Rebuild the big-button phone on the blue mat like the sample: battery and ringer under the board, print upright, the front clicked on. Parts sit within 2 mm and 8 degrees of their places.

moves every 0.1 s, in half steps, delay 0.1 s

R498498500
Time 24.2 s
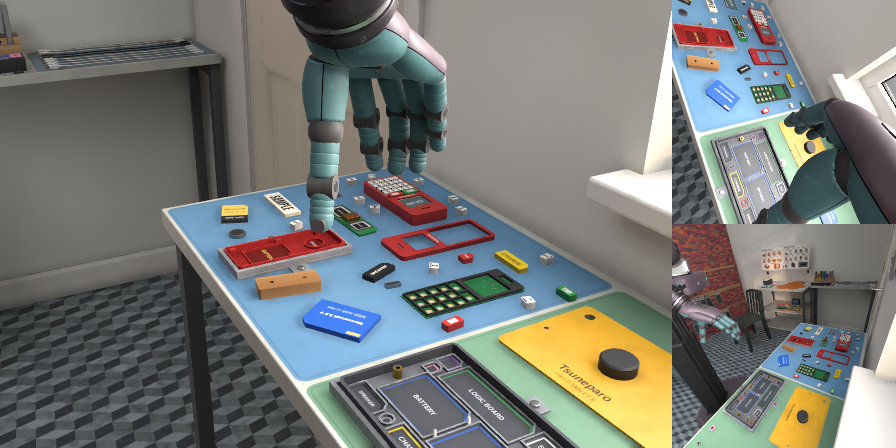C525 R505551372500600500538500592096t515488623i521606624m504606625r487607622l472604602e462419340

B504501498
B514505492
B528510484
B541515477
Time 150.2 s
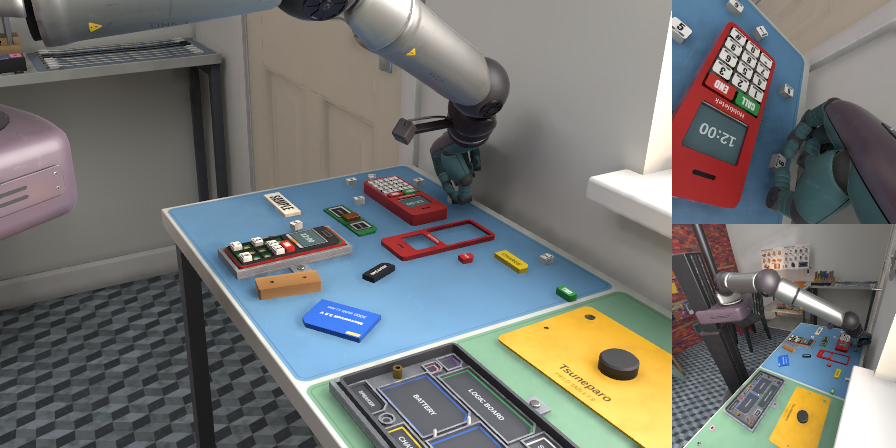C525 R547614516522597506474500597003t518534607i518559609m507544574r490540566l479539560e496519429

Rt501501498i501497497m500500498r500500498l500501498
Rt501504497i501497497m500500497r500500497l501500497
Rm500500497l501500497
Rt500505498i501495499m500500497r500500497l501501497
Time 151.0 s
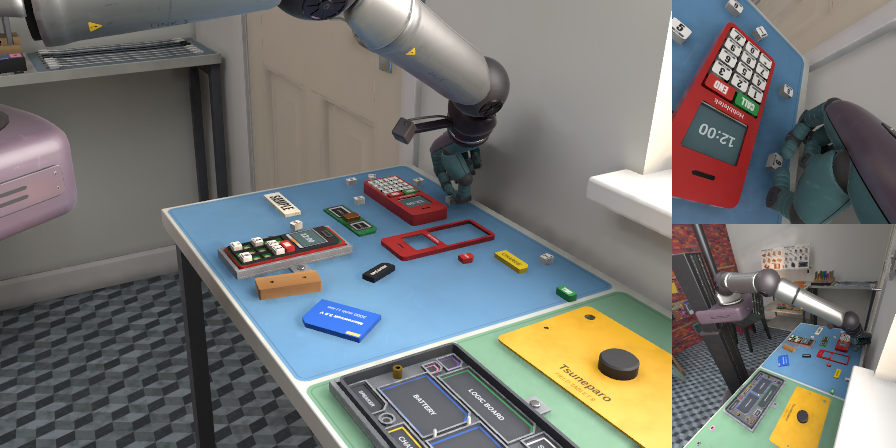C525 R547614516522597506474500597002t518533606i519558608m507544568r490540561l479539554e496519429

R497498497i500495497m500500497r500501497l500501498
R497492497
R493476496m500500497r500501498l500501498
R487454493
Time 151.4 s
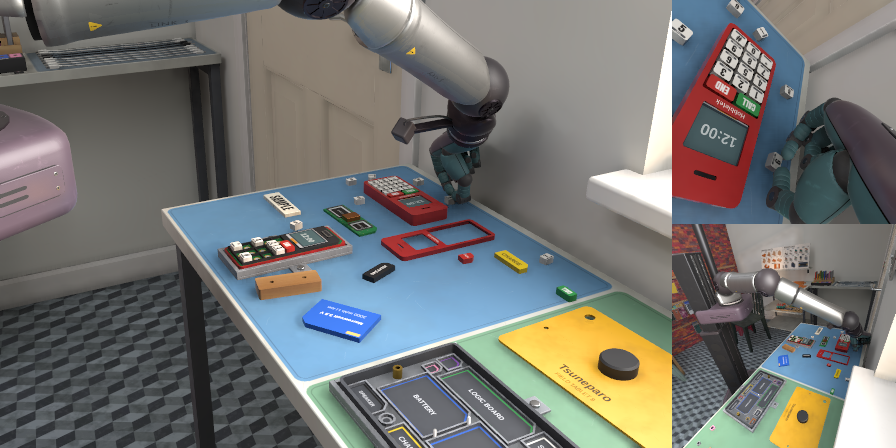C525 R547614515521598506474500597002t518534606i518558608m507544565r490541558l479540552e496519429

R475436484
R458430470m500501499r499501499l500501500
R437438454
R415456435
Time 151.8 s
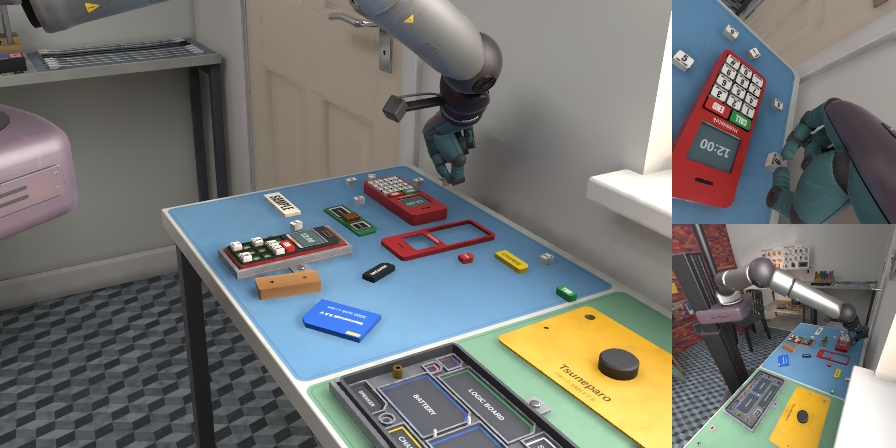C525 R543604513522597506474500597003t518534606i518558608m507545563r490542556l478541551e496510425

R397476421
R388490410
R386496408500496500500
R384498407500494500500
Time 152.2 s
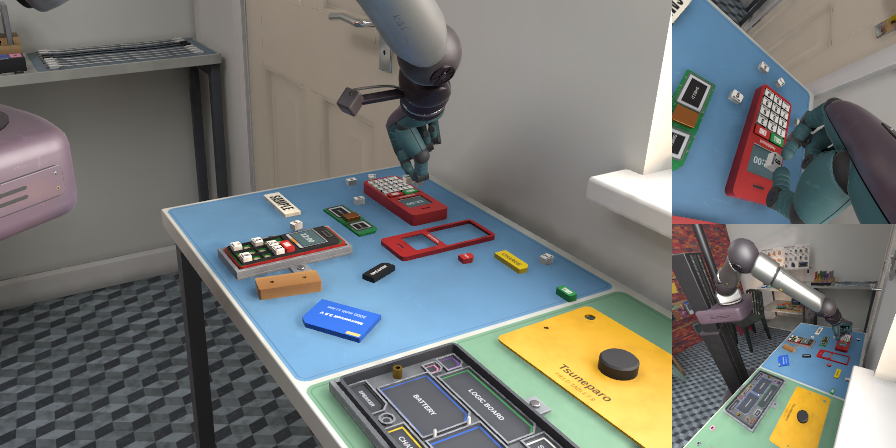C525 R527600501522597506474500597003t518534606i518558608m507545562r490542556l478542551e494496412

R384500407500492500500
R386500408500490502500
R384500407500490502500
R384500407500488502500
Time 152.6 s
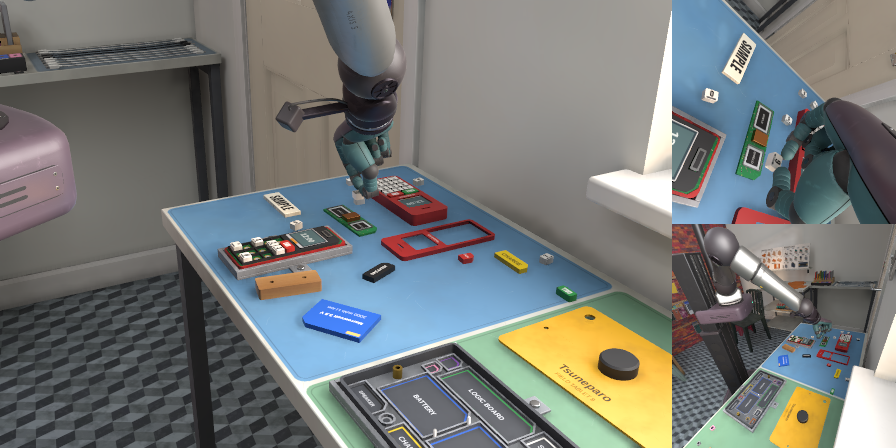C525 R509600486522597507470500595003t518534606i518558608m507545562r490542556l478542551e491488399

R382498407500488500500
R382498407500488500500
R389502412
R403510424500494502500
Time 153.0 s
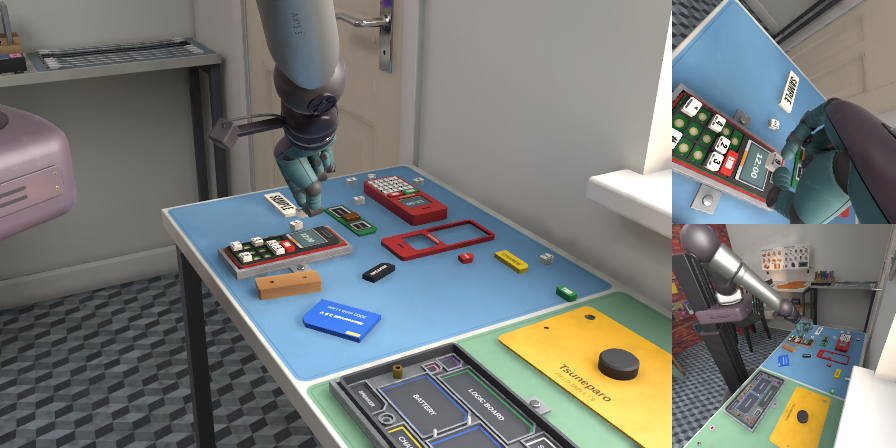C525 R490600472522597509464500593003t518534606i518558608m507545562r490542556l478542551e487484386

R425522443500494502500
R453534464
R475538482
R489534493
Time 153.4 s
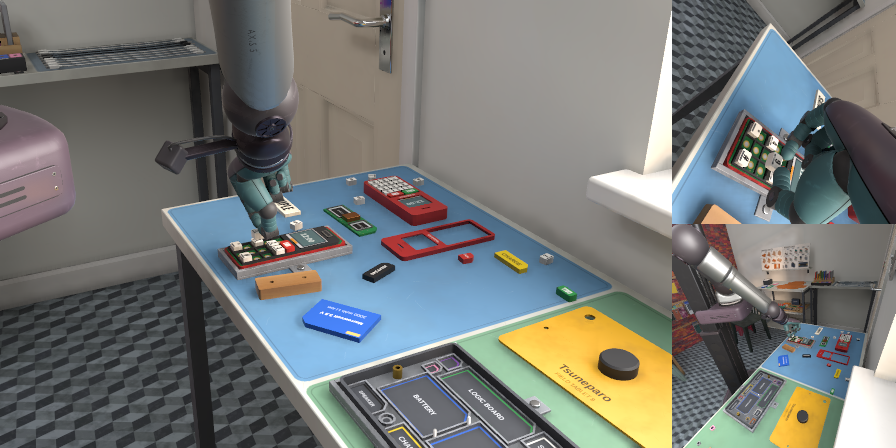C525 R478604463521597509461500592003t518534606i518558608m507545562r490542556l478542551e485485378

R497522497
hold
hold
hold
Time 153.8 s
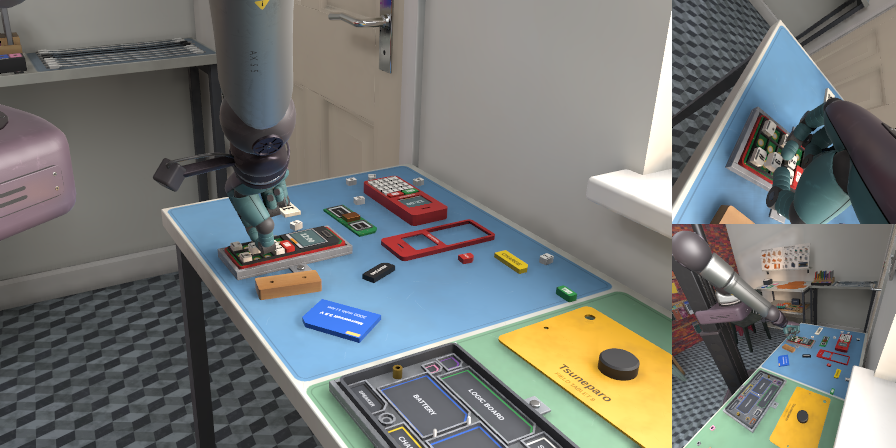C525 R478608462520597509461500592003t518534606i518558608m507545562r490542556l478542551e487488378

hold
R500502500500498500500
R500506500500494500500
R500508500
R500510500500494498500
R500510500
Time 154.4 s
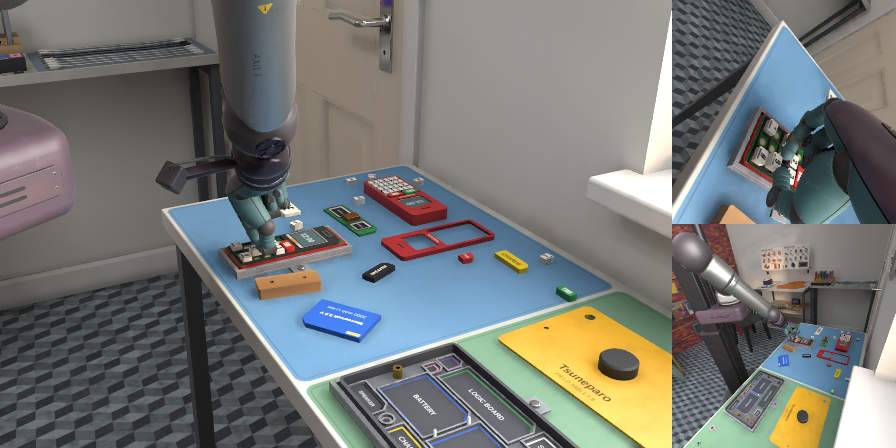C525 R478608462520598509459500591003t518534606i518558608m507545562r490542556l478542551e488490378

R500508500
R500506500
R498502500
hold
